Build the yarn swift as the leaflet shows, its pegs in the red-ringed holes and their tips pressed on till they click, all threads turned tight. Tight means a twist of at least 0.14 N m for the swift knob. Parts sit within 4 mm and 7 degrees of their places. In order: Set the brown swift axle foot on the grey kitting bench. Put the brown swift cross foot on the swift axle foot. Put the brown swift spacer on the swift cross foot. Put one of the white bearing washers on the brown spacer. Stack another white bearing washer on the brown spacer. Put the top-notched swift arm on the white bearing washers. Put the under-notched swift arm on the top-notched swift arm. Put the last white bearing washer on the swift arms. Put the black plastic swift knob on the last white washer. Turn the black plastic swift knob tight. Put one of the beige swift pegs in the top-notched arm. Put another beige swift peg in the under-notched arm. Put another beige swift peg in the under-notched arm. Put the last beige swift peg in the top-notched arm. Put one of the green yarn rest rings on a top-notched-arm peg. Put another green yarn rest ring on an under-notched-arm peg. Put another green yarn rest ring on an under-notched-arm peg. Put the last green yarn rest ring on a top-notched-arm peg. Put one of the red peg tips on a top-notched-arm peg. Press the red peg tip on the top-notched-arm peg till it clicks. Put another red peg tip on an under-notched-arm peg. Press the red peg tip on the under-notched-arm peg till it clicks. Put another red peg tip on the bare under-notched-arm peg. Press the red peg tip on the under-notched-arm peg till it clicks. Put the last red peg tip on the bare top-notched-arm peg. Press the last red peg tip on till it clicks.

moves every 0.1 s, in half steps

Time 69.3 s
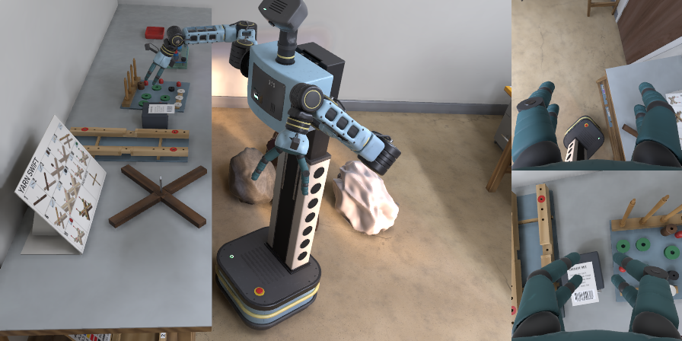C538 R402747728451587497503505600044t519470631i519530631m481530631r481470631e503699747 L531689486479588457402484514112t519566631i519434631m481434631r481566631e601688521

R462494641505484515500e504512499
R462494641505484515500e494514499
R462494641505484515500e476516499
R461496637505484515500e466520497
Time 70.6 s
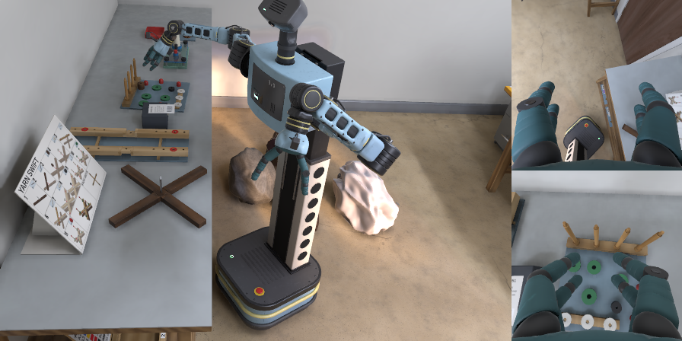C538 R391752768440580492486500599044t519470631i519530631m481530631r481470631e495705746 L531689486479588457402484514112t519566631i519434631m481434631r481566631e601688521

B500496500
B502485501
B504470502
B506459502
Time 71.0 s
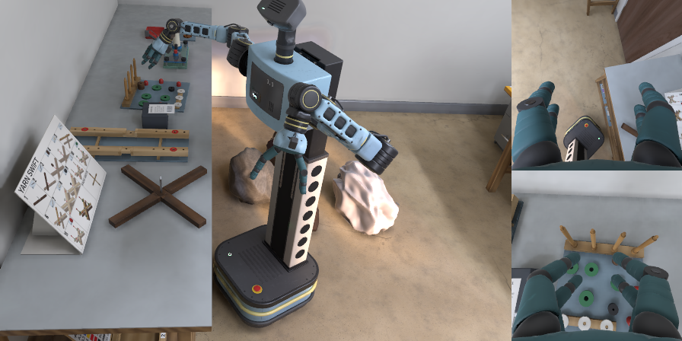C538 R388750771440579492486499599044t519470631i519530631m481530631r481470631e491705750 L529690489479588457402483514112t519566631i519434631m481434631r481566631e597688526

B507456502
B506460502
B504470501
B502486501
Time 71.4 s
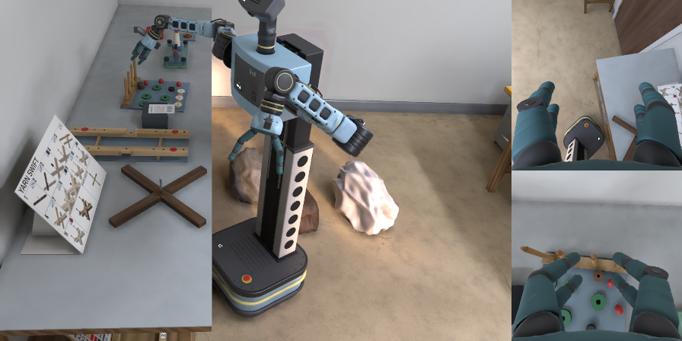C538 R373753785441580491486501599044t519470631i519530631m481530631r481470631e479705763 L514688505480587456402484514112t519566631i519434631m481434631r481566631e586688539

hold
hold
hold
hold
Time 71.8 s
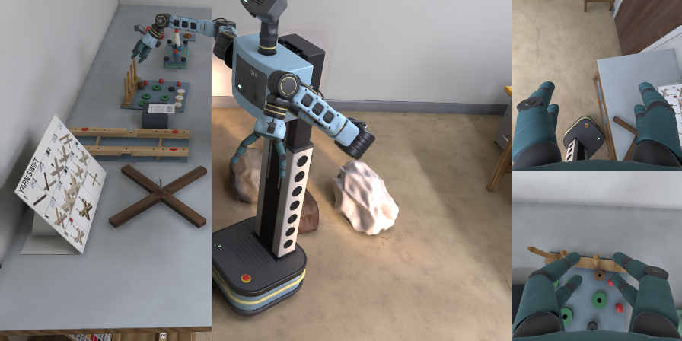C538 R374751783440580492485499599044t519470631i519530631m481530631r481470631e478705763 L517689502479588457402483513112t519566631i519434631m481434631r481566631e586688540

hold
hold
hold
hold
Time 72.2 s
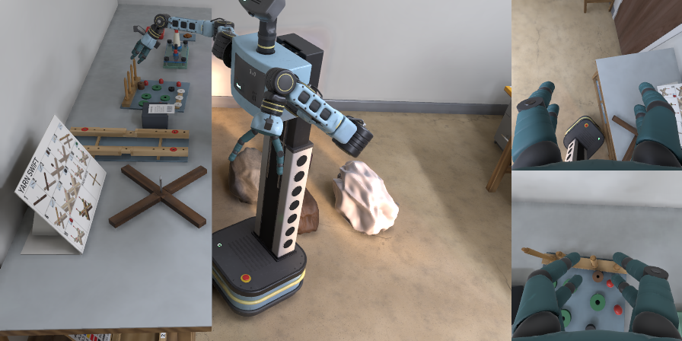C538 R373752785440580491486500599044t519470631i519530631m481530631r481470631e478705763 L516689504480588456402484513112t519566631i519434631m481434631r481566631e586688540

hold
hold
hold
R500530502
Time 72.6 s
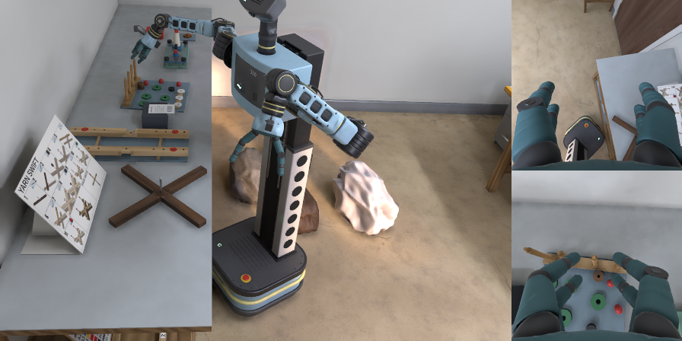C538 R373752784440580491486500599044t519470631i519530631m481530631r481470631e478705763 L516689504479588456402484513112t519566631i519434631m481434631r481566631e586688540

R497560504
R495592503
R493610505e474536489
R493606505e472538486
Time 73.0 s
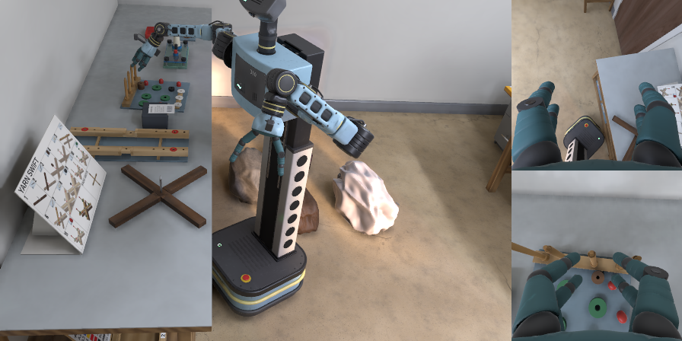C538 R373765785440580491485500599044t519470631i519530631m481530631r481470631e476708762 L516689504479588456402484513112t519566631i519434631m481434631r481566631e586688540

R495586503e474534487
R500552502
R502524500
hold
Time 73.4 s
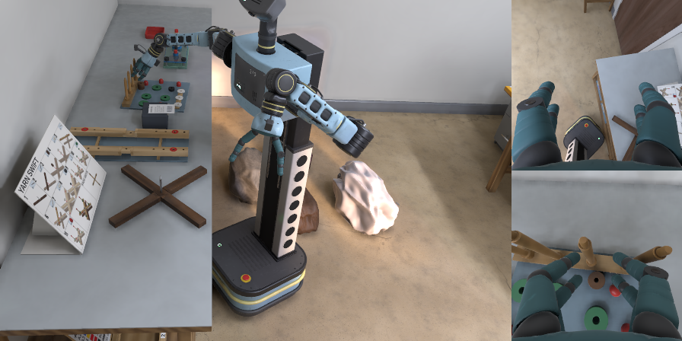C538 R372776785440580491486500599044t519470631i519530631m481530631r481470631e472713760 L516689504479588456402484513112t519566631i519434631m481434631r481566631e586688540

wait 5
R502498498
hold
hold
hold
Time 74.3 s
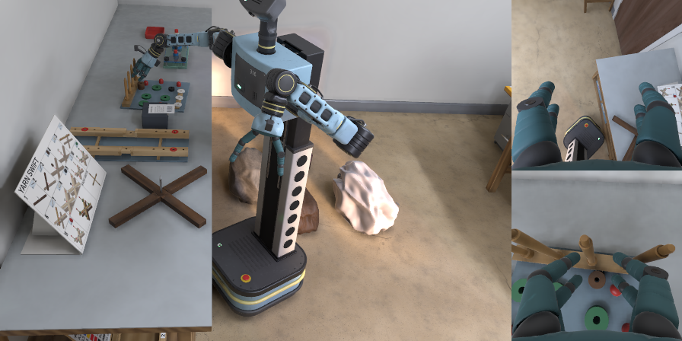C538 R372776785440580491486500599044t519470631i519530631m481530631r481470631e473713760 L516689504479588456402484513112t519566631i519434631m481434631r481566631e586688540

R502516498500498500500
R502534498
R502544500
R502544500
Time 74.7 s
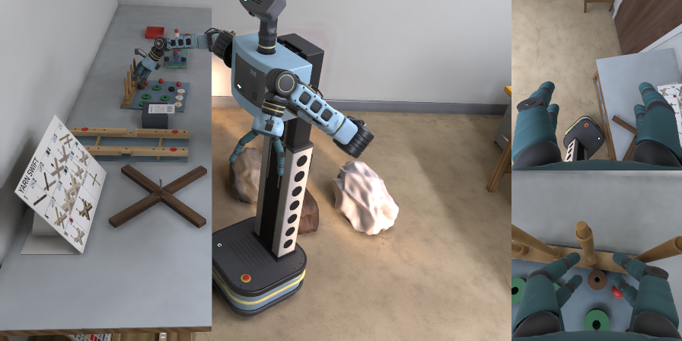C538 R372781785440580491485500599044t519470631i519530631m481530631r481470631e471714759 L516689504479588456402484513112t519566631i519434631m481434631r481566631e586688540

R502534500
R502524500t500506500i500495500m500495500r500505500
R502516500
R502510500t500506500i500495500m500495500
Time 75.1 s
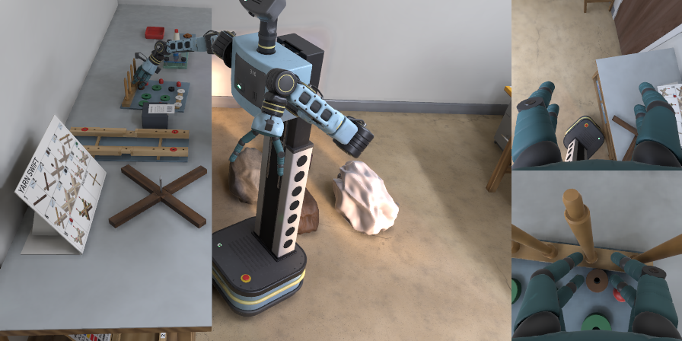C538 R372786785440580491485500599035t519475632i519526631m481526631r481474631e470717758 L516689504479588456402484513112t519566631i519434631m481434631r481566631e586688540

Rt500506500i500495500m500495500r500505500
Rt500506500i500495500m500495500r500505500
Rt500506500i500495500m500495500r500505500
Rt500506500i500495500m500499500r500499500
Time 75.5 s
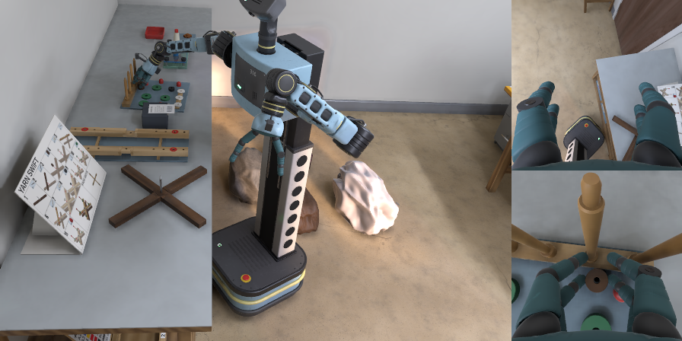C538 R372786785440580491485500599023t519481632i519521631m481523632r481476631e470717758 L516689504479588456402484513112t519566631i519434631m481434631r481566631e586688540

Rt500506500i500495500r500499500
Rt500506500i500495500
Rt500506500i500495500
R500500500t500501500i500495500
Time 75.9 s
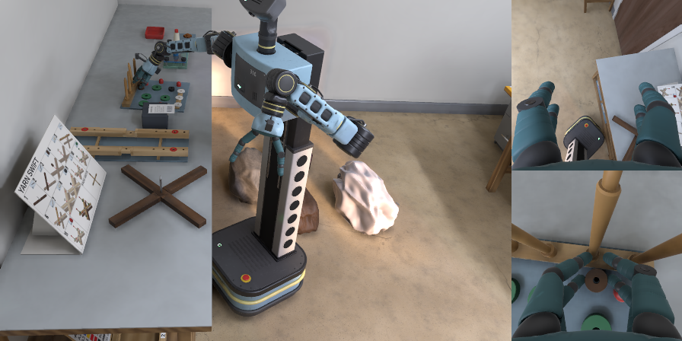C538 R372786785440580491485500599012t519487632i519516631m481524632r481475631e470717758 L516689504479588456402484513112t519566631i519434631m481434631r481566631e586688540

Rt500499499i500495500
R500500500i500495500
Ri500495500
Ri500495500
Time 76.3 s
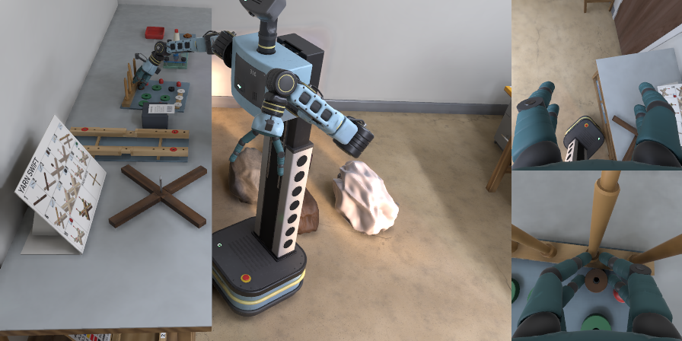C538 R372786785440580491485500599008t519486631i519510631m481524632r481475631e469717758 L516689504479588456402484513112t519566631i519434631m481434631r481566631e586688540

Ri500495500
Ri500495500
Rt500503499i500496498m500494498r500506498
Rt500505498i500494496m500490497r500510497
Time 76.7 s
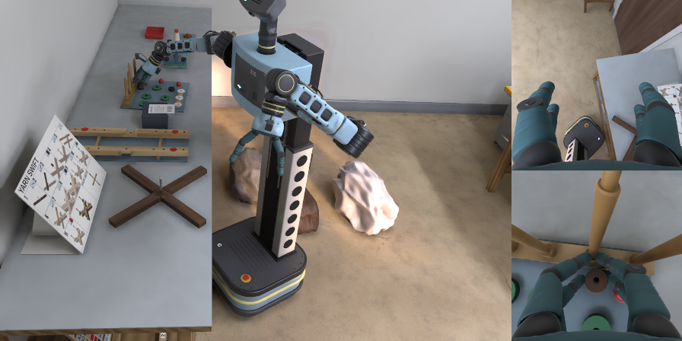C538 R372786785440580491485500599002t519486631i519505631m481523631r481476631e469717758 L516689504479588456402484513112t519566631i519434631m481434631r481566631e586688540

hold
Rt500504499i500496498m500490498r500509498
R504498501r500509498
R508496500
R514492501
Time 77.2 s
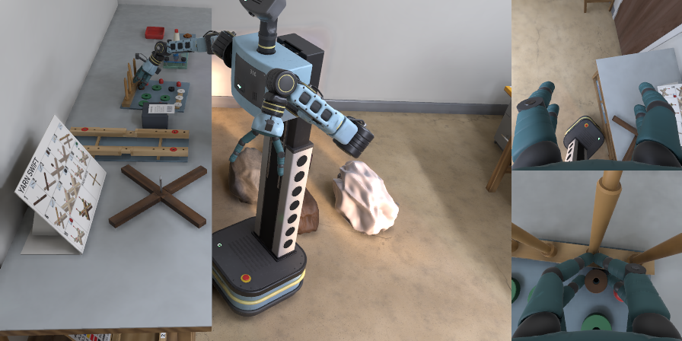C538 R372786785440580491485500599000t519489630i519503629m481522631r481476631e470717758 L516689504479588456402484513112t519566631i519434631m481434631r481566631e586688540

R516486501
R516478499m500491497
R514472501
R510470500
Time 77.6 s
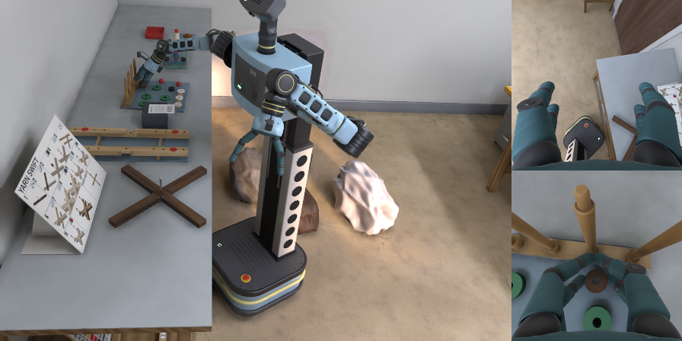C538 R375784785441580491485500599000t519489630i519503629m481521631r481476631e473715760 L516689504479588456402484513112t519566631i519434631m481434631r481566631e586688540

hold
Rt500501500i500499500m500494499r500507499
Rt500499500i500501500m500495499r500506499
Rr500506499
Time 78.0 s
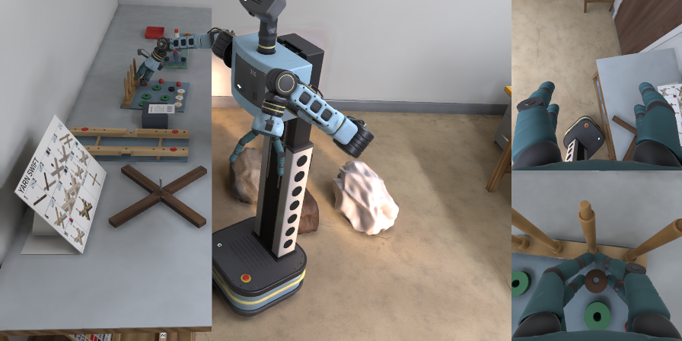C538 R375781785440580491485500599000t519489630i519503629m481522631r481476631e475714760 L516689504479588456402484513112t519566631i519434631m481434631r481566631e586688540

Rt500501499i500499499m500493498r500507498
Rt500503499i500497498m500491497r500509498
hold
Ri500497499
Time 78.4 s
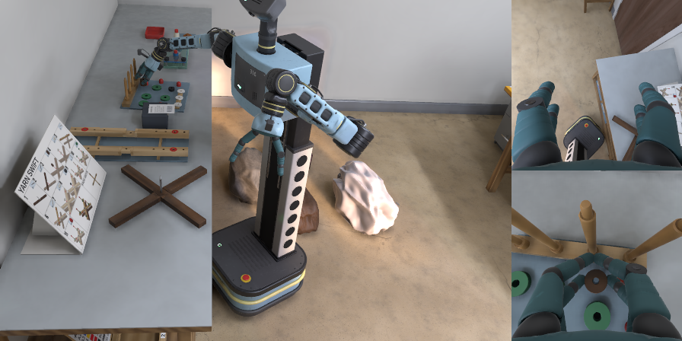C538 R375781785440580491485500599000t519490630i519503629m481521631r481476631e475714760 L516689504479588456402484513112t519566631i519434631m481434631r481566631e586688540

Rt500499501i500500501m500495499r500506499
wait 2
Rt500503498i500497498m500491497r500510497
Rt500503498
Ri500497498
R502490498t500499500i500501500m500495499r500505499
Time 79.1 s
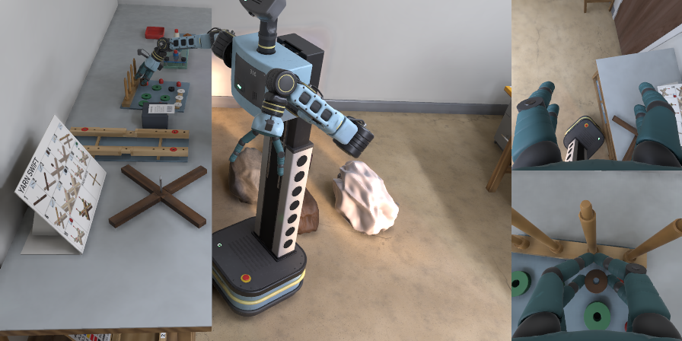C538 R375781785440580491485500599000t519490629i519503629m481522631r481476631e475714760 L516689504479588456402484513112t519566631i519434631m481434631r481566631e586688540

R502480498
R503462495e513488507
R507444487500496500500t500502500i500497499m500492498r500508498e521484508
R519440465500488500500i500496499m500491498r500509498
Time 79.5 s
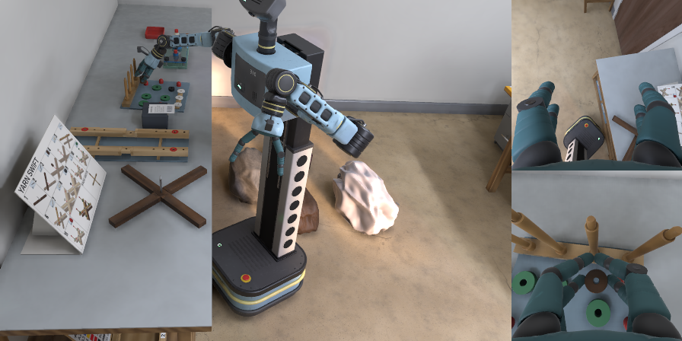C538 R376776784441580491484500599000t519489630i519504629m481522631r481476631e477712761 L516689504479588456402484513112t519566631i519434631m481434631r481566631e586688540

R533446435500478500500
R545458407500468500500i500497499
R555470387500462500500t499500500i500501500m500495498r500505499e565492503
R559480375498458500500e564498498
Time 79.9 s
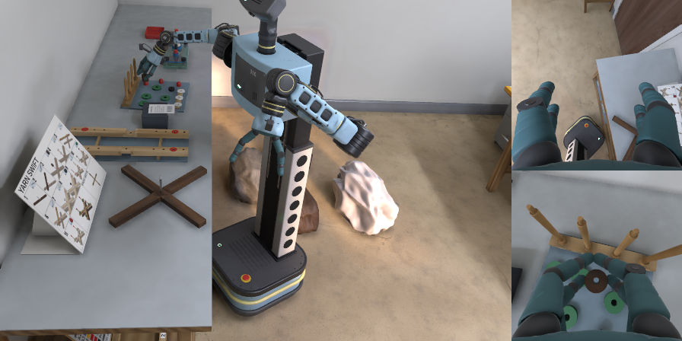C538 R382768771443580483470499595000t519489630i519503629m481522631r481476631e486709762 L516689504480588456402484513112t519566631i519434631m481434631r481566631e586688540

R560484371498456500500e553484500
R561486369498456500500t500502499i500497499m500492498r500508498e542460504
R563486370498456500500m500491498r500509498e533442507
R563486368498456500500i500496498e521436506
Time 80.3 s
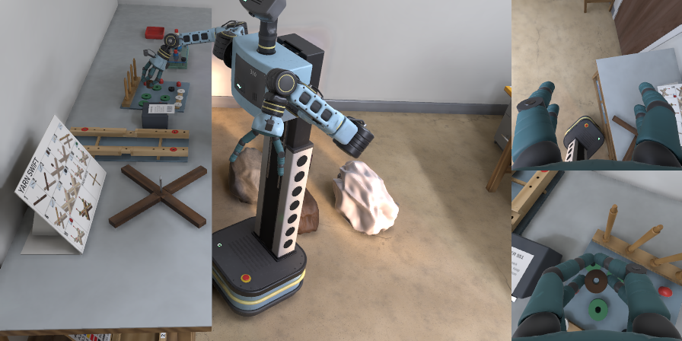C538 R392766750448580470448499585000t518490630i519503629m481522631r481476631e494704763 L516689504479588456402484513112t519566631i519434631m481434631r481566631e586688540

R563488368498454500500
R559488367498454500500t500499500i500501500m500495499r500506499
R557488367498454500500i500501500e495462503
R554486364496454497500e482460507
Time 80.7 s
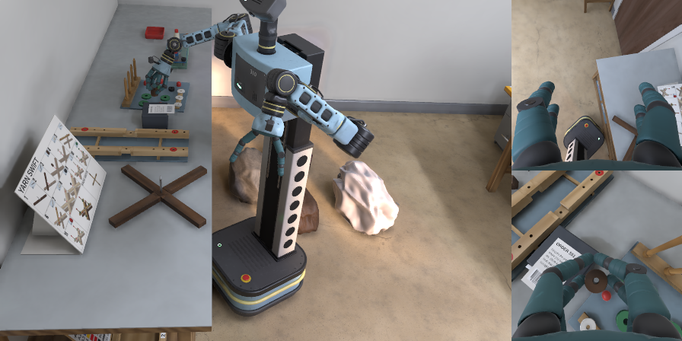C538 R401764728457580458428498570000t518489630i519504629m481522631r481476631e496696763 L516689504479588456402484513112t519566631i519434631m481434631r481566631e586688540

R552486363496454497500t500503499i500496498m500491497r500509497e473472505
R550486363498456498500e466488506
R548488363498456500500e455494503
R544486362498456500500t500500501i500501501m500495499r500505499e440494504
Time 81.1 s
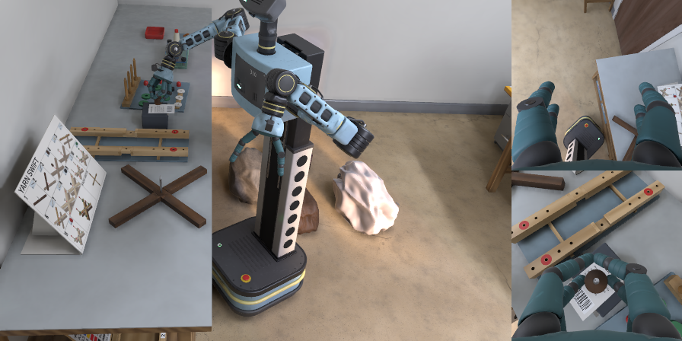C538 R410762705470580449413499550000t518490629i519503629m481521631r481476631e491692764 L516689504479588456402484513112t519566631i519434631m481434631r481566631e586688540

R540486361498456500500e424500503
R536486360498454500500e407506498
R534486360498454500500t500502499i500497499m500492498r500508498e390510490
R532486360498456500500i500496498m500491498r500509498e378512478
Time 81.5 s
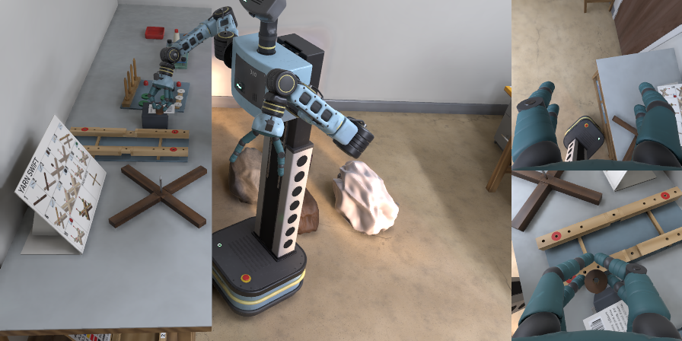C538 R416759681484580443403500526000t518489630i519504630m481522631r481476631e476692764 L516689504479588456402484513112t519566631i519434631m481434631r481566631e586688540

R530486357498456500500
R526484358498456500500
R524484358498456500500t500499500i500501500m500495499r500506499
R522486358498456500500
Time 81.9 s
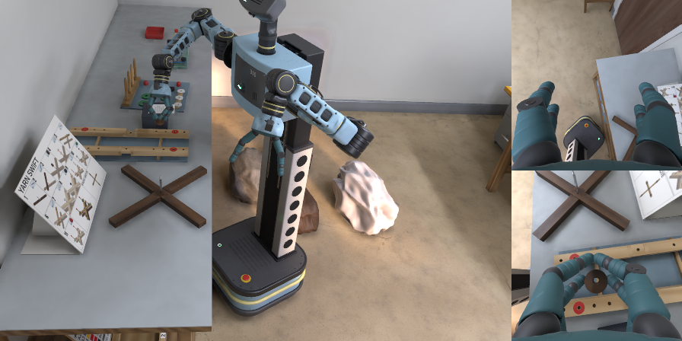C538 R421757658500580440400500501000t518489630i519503629m481522631r481476631e453693757 L516689503479588456402484513112t519566631i519434631m481434631r481566631e586688540

R521486355498458502500
R521484355500458502500t500503499i500496498m500491497r500509497
R519484355500458502500e381496368
R519484355498458500500e398494357
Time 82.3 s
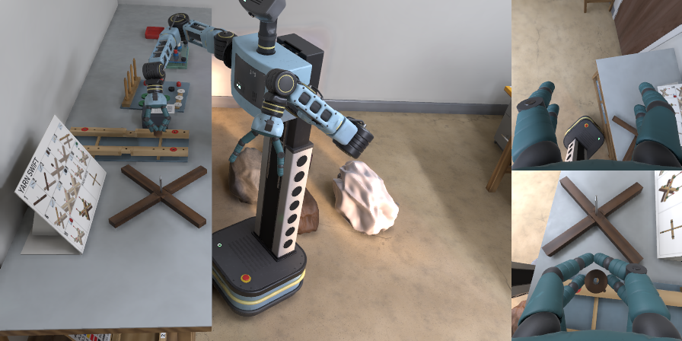C538 R424755634514580442403500477000t518490630i519503629m481521631r481476631e431694739 L516689503479588456402484513112t519566631i519434631m481434631r481566631e586688540

R516484356498458500500t500499500i500500501m500495498r500505499
R518486359498458502500
R517490361498458502500m500495499
R516506387498466502500t500502499i500497498m500492498r500508498
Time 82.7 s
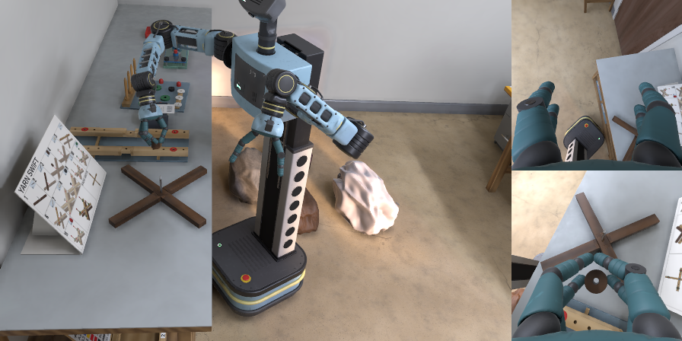C538 R427753610528581448411500453000t518488630i519504630m481522631r481476631e418694714 L516689503479588456402484513112t519566631i519434631m481434631r481566631e586688540

R511528423498478500500t500503499m500491498r500509498
R506534458498488500500i500497498
R501524484t501500500i500501500m500495499r500506499
hold
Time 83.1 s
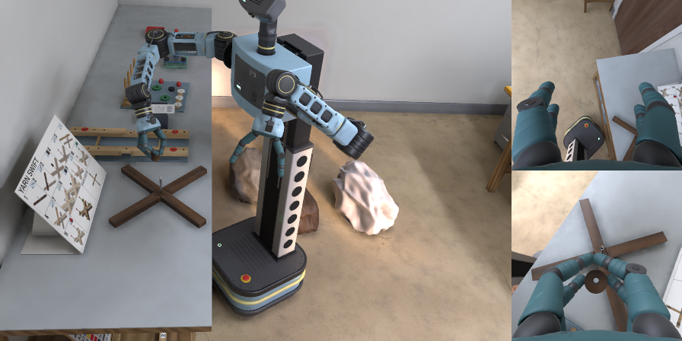C538 R428758600534580451417501444000t518489630i519503629m481521631r481476631e416697702 L516689503479588457402484513112t519566631i519434631m481434631r481566631e586688540

hold
Rt500502500i500497499m500492498r500508498
Ri500496499m500491498r500509498
hold
Rt500502499
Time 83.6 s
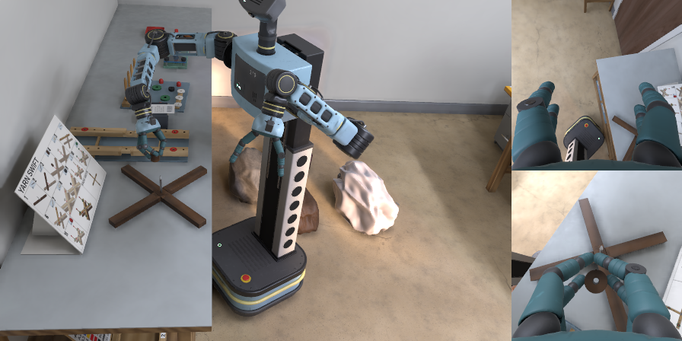C538 R428758600534580450417500444000t519490630i519503629m481521631r481476631e416698702 L516689503479588457402484513112t519566631i519434631m481434631r481566631e586688540

R499498504t500499500i500501500m500495499r500506499
R499498506
hold
Rt500502500i500497499m500492498r500508498
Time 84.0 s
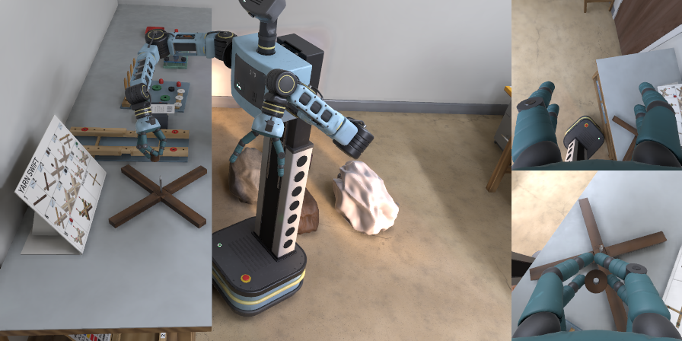C538 R428758600534580450417500444000t519489630i519503629m481522631r481476631e416698702 L516689503479588457402484513112t519566631i519434631m481434631r481566631e586688540

Rt500503499i500496498m500491497r500509497
hold
Rr500509498
Rt500499500i500501500m500495498r500505499
hold
Rr500506499
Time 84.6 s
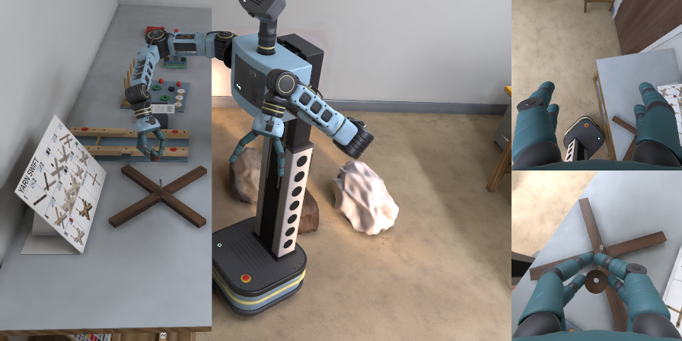C538 R428758600534580450417500444000t519489630i519504629m481522631r481476631e416698702 L516689503479588457402484513112t519566631i519434631m481434631r481566631e586688540

Rt500502499i500497499m500492498r500509498
Rt500503499i500496499m500491498
R502500498
R512502480i500497499r500509498
R522506460t500499500i500501500m500495499r500505499
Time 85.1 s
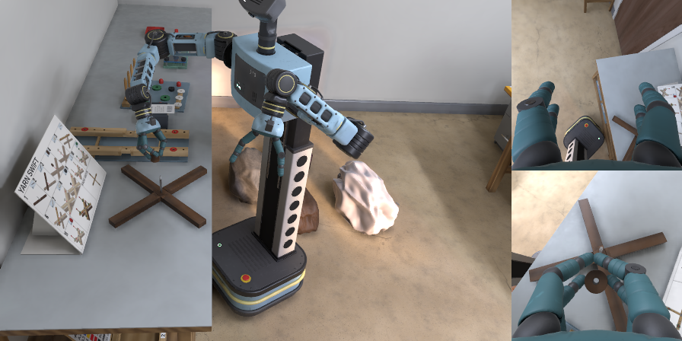C538 R429758598534580450417500444000t519490630i519503629m481521631r481476631e416698701 L516689503479588456402484513112t519566631i519434631m481434631r481566631e586688540

R530508441
R532510433500500502500
R531510435t500503499i500497498m500491497r500509497
R530510443e506498440
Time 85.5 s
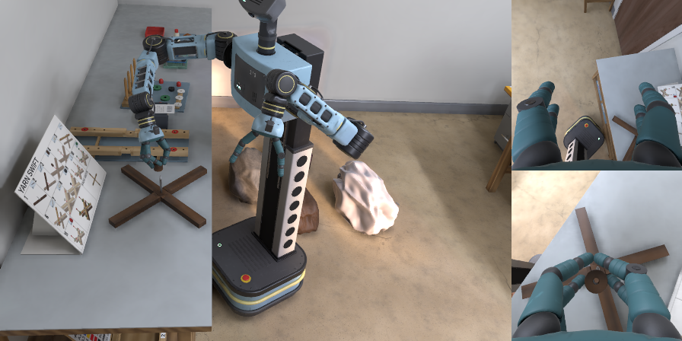C538 R434760587533580451417500444000t519489630i519503629m481522631r481476631e416699691 L516689503479588457402484513112t519566631i519434631m481434631r481566631e586688540

R522514463r500509498e505500454
R512516482t500499501i500500501m500495499r500505499e505506476
R503520495e503508486
R500520500e503514496
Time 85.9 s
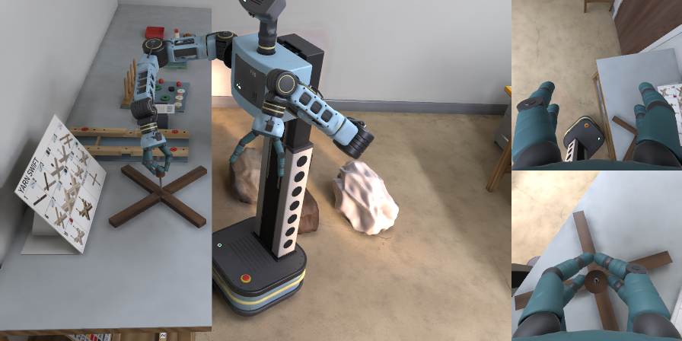C538 R436763583533580450417500444000t519488630i519504629m481522631r481476631e417699685 L516689503479588456402484513112t519566631i519434631m481434631r481566631e586688540

R500522502t500503499i500496499m500491498r500509498e503514496
R502522502i500496498e503514496
R502530502e503514495
R501538504t499500500i500501500m500495499r500506499
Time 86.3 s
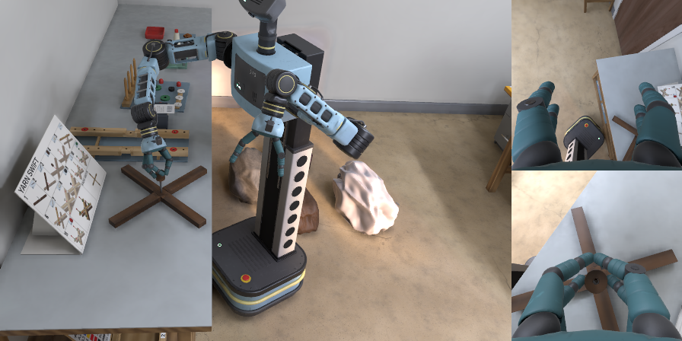C538 R436768583533580450417500444000t519489630i519503629m481521631r481476631e417702684 L516689503479588457402484513112t519566631i519434631m481434631r481566631e586688540

R501556504i500501500
R499572504
R501576504t500501499i500498499m500493498r500508498
R502568502t501502499i500496498m500491497r500509498
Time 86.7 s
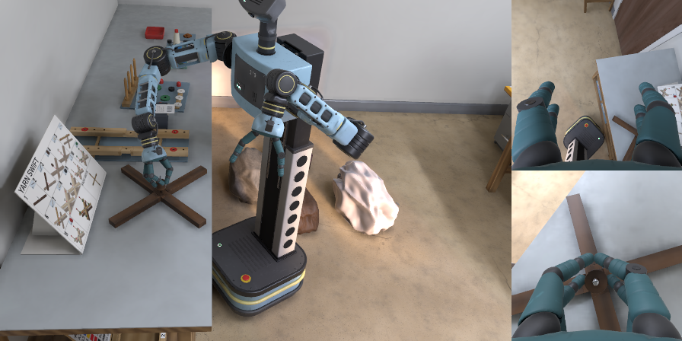C538 R436779583533580450417500444000t518489630i519504629m481522631r481476631e418707683 L516689503479588457402484513112t519566631i519434631m481434631r481566631e586688540

R502544502
Rt500502499
R499508504t500499500i500501500m500495499r500505499
hold
hold
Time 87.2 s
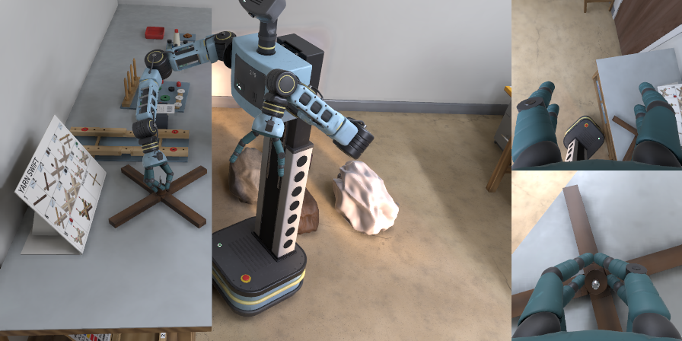C538 R436783583533580450417500444000t519489630i519504629m481521631r481476631e419710682 L516689503479588457402484513112t519566631i519434631m481434631r481566631e586688540

R502500502t500503499i500496498m500491497r500509497
Rt500502500i500497499m500492498r500509498
Rt500497501i500505501m500496499r500505499
Rt500487502i500518503m500504500r500498500
Rt500482501i500525502m500508500r500494500
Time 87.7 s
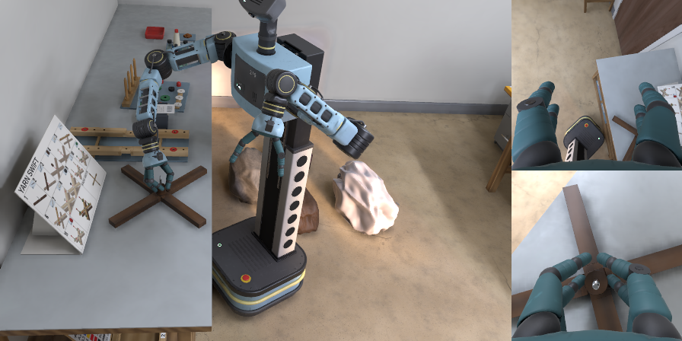C538 R436783583533580450417500444013t519483631i519512631m481523631r481476631e419710682 L516689503479588457402484513112t519566631i519434631m481434631r481566631e586688540

Ri500522501m500508500r500494500
Rt500491500
hold
Rm500501500
hold
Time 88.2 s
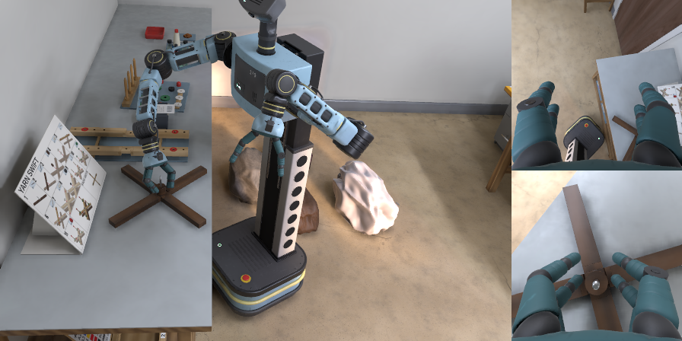C538 R436783583533580450417500444043t519470631i519530631m481530631r481470631e419710682 L516689503479588457402484513112t519566631i519434631m481434631r481566631e586688540

hold
R500480502
R500462502
R500440502
R501432504
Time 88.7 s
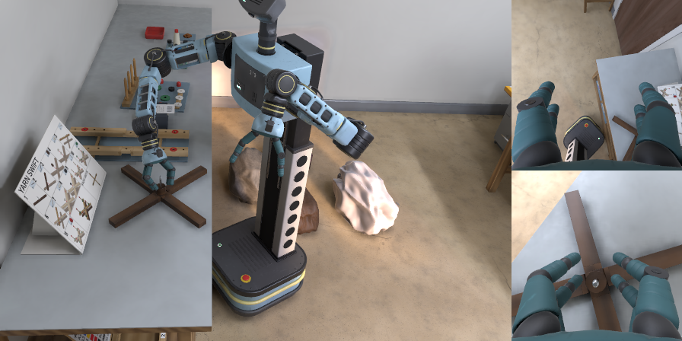C538 R436779583533580450417500444043t519470631i519530631m481530631r481470631e419708683 L516689503479588457402484513112t519566631i519434631m481434631r481566631e586688540

R502434502
R502448502
R502466502
hold
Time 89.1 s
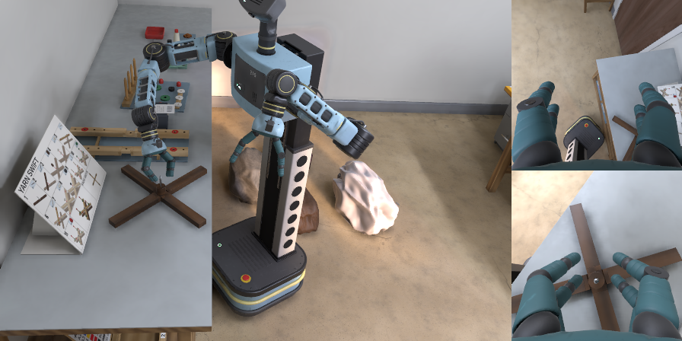C538 R436769583533580450417500444043t519470631i519530631m481530631r481470631e417704684 L516689503479588457402484513112t519566631i519434631m481434631r481566631e586688540

hold
hold
hold
Rt500498501i500502501m500502501r500498501
Rt500489502i500511502m500511502r500489502
